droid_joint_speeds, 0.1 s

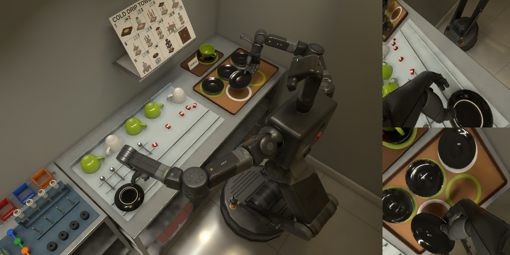R joints 83 54 -72 86 -81 93 -76, 492 -244 122, -25 77 -59, 19 -56 -81, 0, tips 16 41 124, 20 56 125, 4 53 125, -11 47 120, -28 51 109. L joints -49 98 45 66 108 -87 -108, 357 653 95, -1 45 -89, -2 89 45, 52, tips 15 -13 124, 24 -80 125, 6 -80 126, -10 -40 66, -21 -39 59. Torso joints 245. Base. Camera -204 837 1284, 43 -39 -81, -67 -74 0

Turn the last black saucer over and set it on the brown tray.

[0.00, 0.00, 0.00, 0.00, 0.00, 0.00, 0.00, 1.00, 0.000, 0.000, 0.000, 0.000, 0.000, 0.000, 0.000, 0.000, 0.000, 0.000, 0.000, 0.000, 0.000, 0.000, 0.000, -0.02, 0.02, -0.02, -0.09, 0.04, 0.01, -0.08, 0.46, 0.000, 0.000, 0.000, 0.000, 0.000, 0.000, 0.000, 0.000, 0.000, 0.000, 0.000, 0.000, 0.000, 0.000, 0.000, 0.000, 0.000, 0.000, 0.00]
